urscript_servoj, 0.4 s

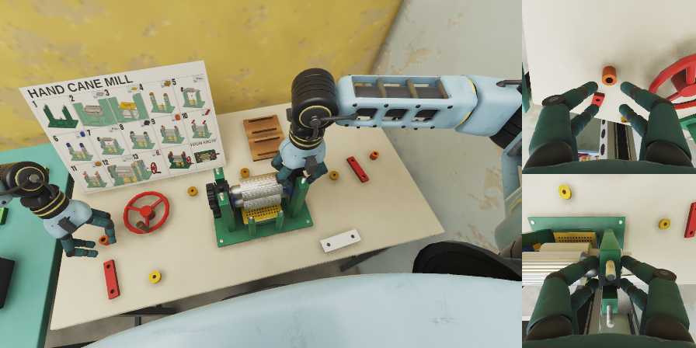R joints 74 53 -86 127 -103 89 -16, 364 -157 171, -1 -1 -100, 0 -100 1, 27, tips 19 -21 130, 19 22 131, -19 22 131, -19 -22 130. L joints 78 66 -113 93 -77 70 -40, 361 333 45, -33 -19 -92, 49 -87 0, 29, tips 18 23 131, 19 -23 131, -19 -23 131, -19 23 131. Torso joints 768. Base. Camera 118 -15 651, 48 -12 -87, -23 -97 0
servoj([1.2915, 0.9267, -1.5035, 2.2118, -1.7946, 1.5581, -0.2878]) # right
rq_move(193) # right
set_thumb([0.019, -0.021, 0.130]) # right
set_index([0.019, 0.022, 0.131]) # right
set_middle([-0.019, 0.022, 0.131]) # right
set_ring([-0.019, -0.022, 0.130]) # right
servoj([1.3694, 1.1535, -1.9711, 1.6234, -1.3469, 1.2209, -0.6951]) # left
rq_move(189) # left
set_thumb([0.018, 0.023, 0.131]) # left
set_index([0.019, -0.023, 0.131]) # left
set_middle([-0.019, -0.023, 0.131]) # left
set_ring([-0.019, 0.023, 0.131]) # left
set_torso([0.768])
set_base([0.000, 0.000, 0.0000])

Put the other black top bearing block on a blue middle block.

servoj([1.3677, 0.9341, -1.4247, 2.2376, -1.6708, 1.6443, -0.2734]) # right
rq_move(177) # right
set_thumb([0.019, -0.024, 0.130]) # right
set_index([0.019, 0.026, 0.131]) # right
set_middle([-0.019, 0.025, 0.131]) # right
set_ring([-0.019, -0.026, 0.130]) # right
servoj([1.3273, 1.1216, -1.9759, 1.5839, -1.3488, 1.1776, -0.7076]) # left
rq_move(238) # left
set_thumb([0.018, 0.011, 0.128]) # left
set_index([0.019, -0.006, 0.126]) # left
set_middle([-0.019, -0.006, 0.126]) # left
set_ring([-0.019, 0.006, 0.126]) # left
set_base([0.000, 0.000, -0.0002])
